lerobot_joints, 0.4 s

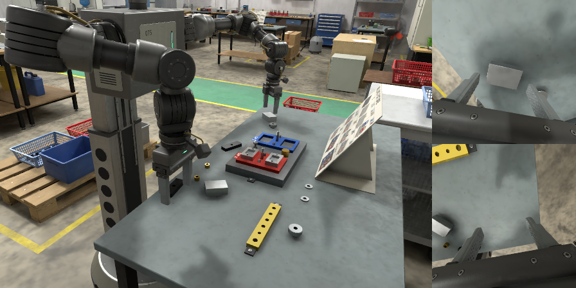R joints 110 59 -119 111 -76 6 -38, 459 -426 1001, 0 0 -100, -4 -100 0, 80. L joints 102 69 -125 104 -66 -1 -11, 422 513 912, 0 0 -100, 72 -70 0, 88. Torso joints 793. Base. Camera 797 -948 1422, -37 82 -44, 90 43 3
{"right_j1.pos": 110.3, "right_j2.pos": 58.7, "right_j3.pos": -118.9, "right_j4.pos": 110.7, "right_j5.pos": -75.8, "right_j6.pos": 5.7, "right_j7.pos": -37.6, "right_grip.pos": 73, "left_j1.pos": 101.8, "left_j2.pos": 69.2, "left_j3.pos": -125.0, "left_j4.pos": 103.5, "left_j5.pos": -65.6, "left_j6.pos": -1.4, "left_j7.pos": -11.4, "left_grip.pos": 80, "t1.pos": 793.2, "forward.pos": 0.0, "left.pos": 0.0, "turn_left.pos": 0.0}

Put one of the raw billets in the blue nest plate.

{"right_j1.pos": 110.5, "right_j2.pos": 59.1, "right_j3.pos": -119.1, "right_j4.pos": 110.4, "right_j5.pos": -75.9, "right_j6.pos": 5.6, "right_j7.pos": -38.3, "right_grip.pos": 73, "left_j1.pos": 101.4, "left_j2.pos": 69.1, "left_j3.pos": -125.1, "left_j4.pos": 103.3, "left_j5.pos": -65.2, "left_j6.pos": -1.6, "left_j7.pos": -11.5, "left_grip.pos": 80, "t1.pos": 793.3, "forward.pos": 0.0, "left.pos": 0.0, "turn_left.pos": 0.0}
